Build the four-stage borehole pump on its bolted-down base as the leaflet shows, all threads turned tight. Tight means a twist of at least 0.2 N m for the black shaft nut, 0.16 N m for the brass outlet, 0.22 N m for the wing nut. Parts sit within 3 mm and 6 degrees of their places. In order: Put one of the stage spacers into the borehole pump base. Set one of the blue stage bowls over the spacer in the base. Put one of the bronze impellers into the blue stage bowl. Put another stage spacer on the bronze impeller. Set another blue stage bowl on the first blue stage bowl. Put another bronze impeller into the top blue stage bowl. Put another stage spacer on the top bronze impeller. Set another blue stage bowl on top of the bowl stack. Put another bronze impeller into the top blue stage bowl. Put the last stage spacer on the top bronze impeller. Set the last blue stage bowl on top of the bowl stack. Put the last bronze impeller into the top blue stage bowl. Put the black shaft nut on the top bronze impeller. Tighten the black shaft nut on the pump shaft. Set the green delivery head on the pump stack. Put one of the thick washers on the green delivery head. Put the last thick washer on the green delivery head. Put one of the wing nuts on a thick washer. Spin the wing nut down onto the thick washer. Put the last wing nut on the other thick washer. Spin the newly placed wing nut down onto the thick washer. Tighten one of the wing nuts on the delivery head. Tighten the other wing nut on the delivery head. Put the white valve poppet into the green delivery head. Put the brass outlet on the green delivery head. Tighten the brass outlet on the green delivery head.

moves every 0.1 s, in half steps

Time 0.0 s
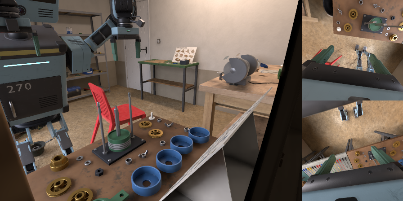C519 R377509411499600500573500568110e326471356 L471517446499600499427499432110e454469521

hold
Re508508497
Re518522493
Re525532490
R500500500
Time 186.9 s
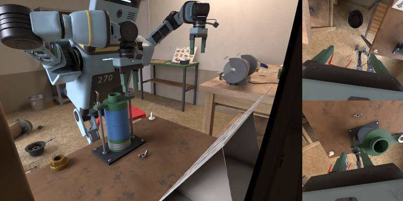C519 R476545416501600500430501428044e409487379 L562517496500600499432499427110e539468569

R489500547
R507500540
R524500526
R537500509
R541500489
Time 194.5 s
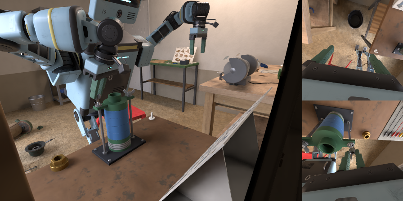C519 R451541387462591515463500407017e395489377 L562517496500600499432499427110e539469569

hold
R502502500500500500500
hold
hold
R498506504
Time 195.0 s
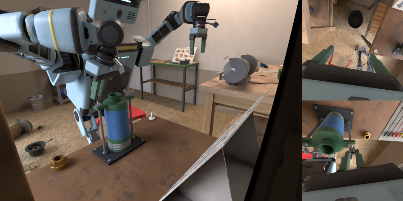C519 R451542387462591515463500407017e395489377 L562517496500600499432499427110e539469569

R496514506502500500500
R496516504
R498512500
R500510500
R500508500
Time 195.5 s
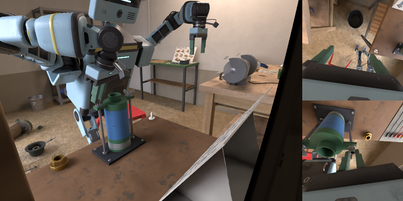C519 R450545388462591516463501407018e395491376 L562517496500600499432499427110e539469569

hold
hold
R500504502500534500500
R500504504500566500500
R502504504500580498500e464502498
R502504504500580498500
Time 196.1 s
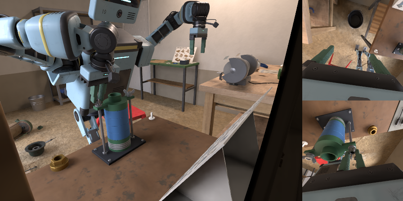C519 R451545388471591528431501427017e390491376 L562517496500600499432499427110e539468569

R504504504500582500500
R504504504502580500500
R504504502502582500500
R504504502502580500500
R506504502502582500500
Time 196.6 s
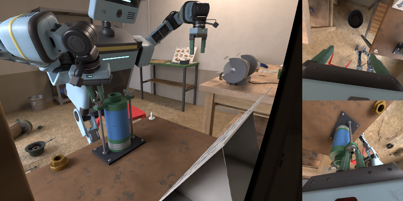C519 R452545389498591540400501493017e377494376 L562517496500600499432499427110e539468569

R506504500502582500500e444522506
R506504500502580500500e442532506
R506502500502574500500
R504502500502548500500
hold
